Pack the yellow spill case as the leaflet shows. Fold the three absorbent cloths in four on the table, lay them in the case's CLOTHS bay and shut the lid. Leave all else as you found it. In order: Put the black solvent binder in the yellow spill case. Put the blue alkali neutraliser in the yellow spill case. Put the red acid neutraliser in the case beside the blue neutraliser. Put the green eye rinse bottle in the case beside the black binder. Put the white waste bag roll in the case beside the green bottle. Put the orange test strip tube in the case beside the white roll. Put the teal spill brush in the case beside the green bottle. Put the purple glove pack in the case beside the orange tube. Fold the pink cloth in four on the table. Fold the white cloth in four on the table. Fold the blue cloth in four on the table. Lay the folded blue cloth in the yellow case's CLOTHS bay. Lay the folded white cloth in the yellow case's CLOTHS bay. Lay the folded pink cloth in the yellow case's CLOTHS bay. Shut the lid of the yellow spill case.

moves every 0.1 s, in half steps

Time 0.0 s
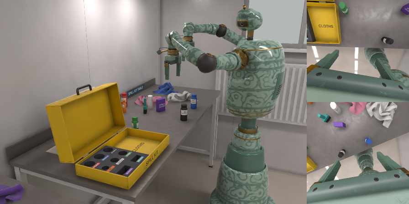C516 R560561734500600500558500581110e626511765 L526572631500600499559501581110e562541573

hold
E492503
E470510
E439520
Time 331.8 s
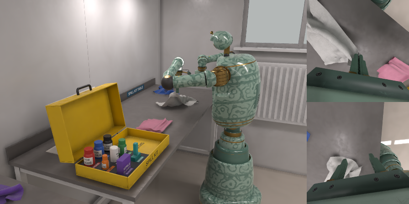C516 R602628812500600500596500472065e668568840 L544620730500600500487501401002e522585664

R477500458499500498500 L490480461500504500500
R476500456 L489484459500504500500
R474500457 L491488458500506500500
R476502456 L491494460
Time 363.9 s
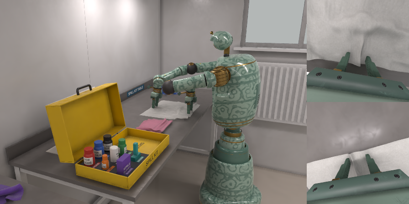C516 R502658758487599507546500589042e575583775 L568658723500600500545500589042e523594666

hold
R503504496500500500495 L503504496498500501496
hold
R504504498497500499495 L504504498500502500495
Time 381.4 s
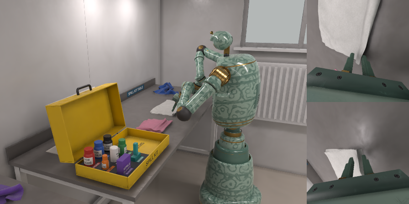C516 R571651778462591518581542460025e602554820 L538651710462591519581542460025e544627633

R520468490493500481500 L520466490491500482500
R518462491489500478500e537470516 L518462491489500478500
R513460494489500477504e540484523 L514460493489500477504
R509458496488500475500 L510456497488500475500
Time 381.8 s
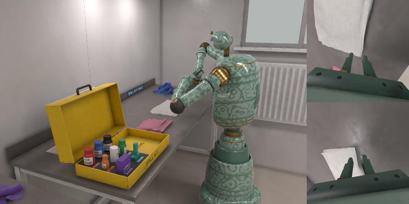C516 R575643776478597512587525457029e609548823 L541643708477597512586526457029e534616636

R504458498489500477503 L506456499490498474503
R496462500490496480500 L504462498491494478500
R487468502492492484506 L501468502493492481506
R478476506497484488500 L498474505497484488500
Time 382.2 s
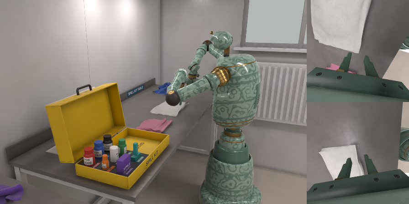C516 R573635776491599505591510460038e614544824 L541636708491599505591510460038e528605639

R469480510498478492505 L496480506497478495505
R464486513499476494500 L497486508497476495500
R461488512500474496506 L494488510500474496506
R461490512500474496500 L494488510500474496500
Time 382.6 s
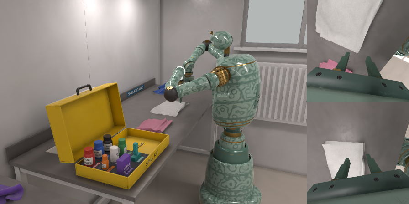C516 R565633779495600503597506478049e613543823 L540633710494600502597506478049e525599642

R461488512498476496505 L495488509500476496505e496488511
R460488513499476498500 L495488509500476496500e496490511
R460488513501474497505 L495488509500476496505
R461488512500474496500 L494488510500474496500
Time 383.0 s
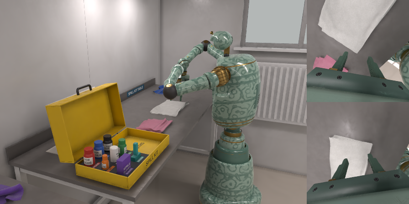C516 R556630782497600501600503496059e610543821 L539630712497600501600503496059e524595644

R461488512500476496504 L494488510500474496504
R466490512499478498500 L495490509499478498500
R471492510499482498500 L499492507499482498500
R478494506499486498500 L498492505501488497500
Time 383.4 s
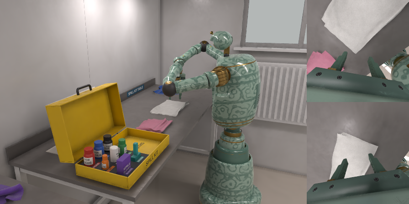C516 R549628784500600500599500512063e606544819 L538628714499600500599501512063e523592645

R485494505502490499500 L499494503501492497500
hold
R500498500500498500503 L500498500500498500503
hold
